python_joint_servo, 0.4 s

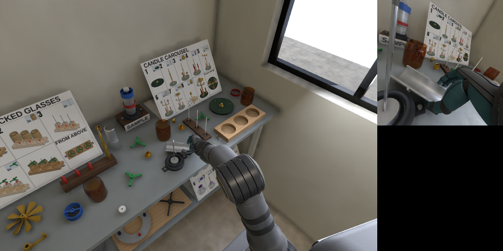R joints -15 26 -35 118 -26 -13 70, 557 -138 26, 40 16 -90, 69 -70 18, 41, tips 13 13 104, 18 67 105, 4 67 105. Torso joints 455. Base. Camera 62 280 816, 54 -45 -71, -64 -77 0
arm.servo_j([-0.266, 0.456, -0.619, 2.052, -0.461, -0.222, 1.219])
arm.gripper.move(0.041)
arm.move_thumb(0.013, 0.013, 0.104)
arm.move_index(0.018, 0.067, 0.105)
arm.move_middle(0.004, 0.067, 0.105)
torso.move(0.455)
base.move(0.000, 0.000, 0.000)

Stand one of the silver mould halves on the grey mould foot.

arm.servo_j([-0.230, 0.371, -0.577, 2.043, -0.514, -0.143, 1.224])
arm.gripper.move(0.026)
arm.move_thumb(0.014, 0.034, 0.100)
arm.move_index(0.017, 0.051, 0.102)
arm.move_middle(0.004, 0.058, 0.103)
